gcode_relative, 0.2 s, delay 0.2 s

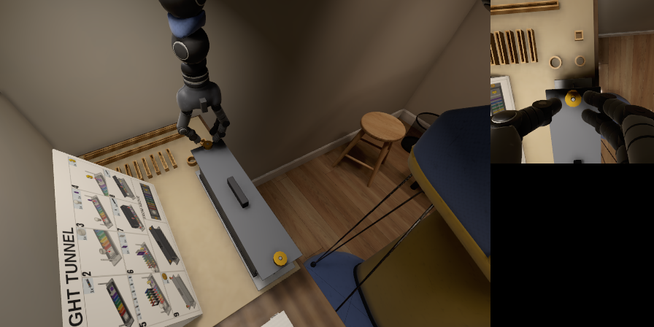R 599 -407 184, 1 0 -100, -97 -25 -1, 30, tips 0 -27 176, 15 26 178, -15 26 178. Base. Camera 549 94 663, -9 -62 -78, -99 13 1

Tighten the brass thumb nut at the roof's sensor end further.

G91 G1 X0.9 Y0.9 Z-14.4 A-0.4 B0.3 C0.1 S30.5
